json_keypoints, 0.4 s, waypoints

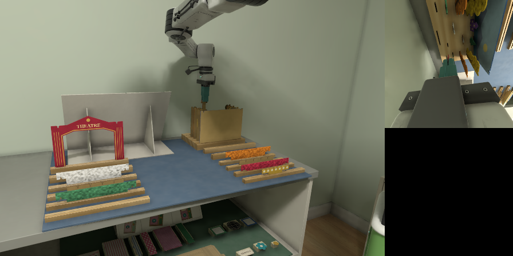R 758 -446 215, -1 0 -100, -90 44 1, 2. Base. Camera -15 637 427, 59 -76 -26, -78 -62 3
{"arm": {"points": [759.4, -446.2, 335.1, 767.9, -450.3, 215.0, 748.5, -440.9, 215.2]}, "base": [0.0, 0.0, 0.000]}

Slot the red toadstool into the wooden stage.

{"arm": {"points": [762.2, -446.4, 240.2, 770.7, -450.9, 120.2, 752.9, -441.9, 120.2]}, "base": [-0.2, 0.1, 0.000]}
